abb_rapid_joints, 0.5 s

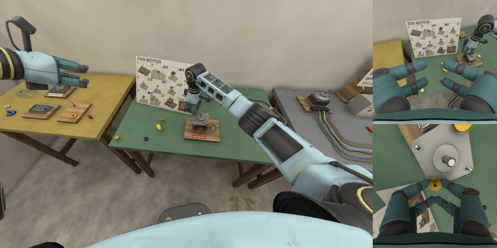R joints 66 13 -56 55 -125 97 72, 595 -132 939, 0 1 -100, -77 64 0, 18, tips 18 -17 130, 19 18 131, -19 6 126, -19 -5 126. L joints 44 48 -5 120 -107 88 -85, 523 225 1237, 67 -47 -57, -58 -82 0, 24, tips 19 20 109, 19 -20 109, -19 -20 109, -19 20 109. Torso joints 750. Base. Camera 127 -12 1443, 60 -11 -79, -17 -99 0
T_ROB_R: MoveAbsJ [65.6,13.3,-56.2,55.2,-125.1,96.7,72.5], vmax, fine, tool0;
T_ROB_R: g_MoveTo 18.3;
T_ROB_R: Set_thumb [18.3,-16.7,129.7];
T_ROB_R: Set_index [18.6,17.8,130.8];
T_ROB_R: Set_middle [-18.6,6.0,126.0];
T_ROB_R: Set_ring [-18.6,-5.2,126.1];
T_ROB_L: MoveAbsJ [43.6,48.4,-4.8,119.9,-106.5,87.7,-84.7], vmax, fine, tool0;
T_ROB_L: g_MoveTo 23.9;
T_ROB_L: Set_thumb [18.6,20.2,109.0];
T_ROB_L: Set_index [18.6,-19.9,109.2];
T_ROB_L: Set_middle [-18.6,-20.4,108.9];
T_ROB_L: Set_ring [-18.6,20.5,108.8];
Set_torso [750.1];
Set_base [0.0,0.0,0.0];

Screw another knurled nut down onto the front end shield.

T_ROB_R: MoveAbsJ [61.8,11.9,-45.1,53.9,-135.1,99.7,143.0], vmax, fine, tool0;
T_ROB_R: g_MoveTo 3.8;
T_ROB_R: Set_thumb [18.3,-10.7,128.7];
T_ROB_R: Set_index [18.6,5.2,127.0];
T_ROB_R: Set_middle [-18.6,6.8,127.6];
T_ROB_R: Set_ring [-18.6,-6.1,127.3];
T_ROB_L: MoveAbsJ [43.6,48.3,-5.0,119.7,-106.6,87.6,-84.8], vmax, fine, tool0;
T_ROB_L: Set_thumb [18.6,20.4,108.9];
T_ROB_L: Set_index [18.6,-20.0,109.1];
T_ROB_L: Set_middle [-18.6,-20.1,108.7];
T_ROB_L: Set_ring [-18.6,20.5,108.7];
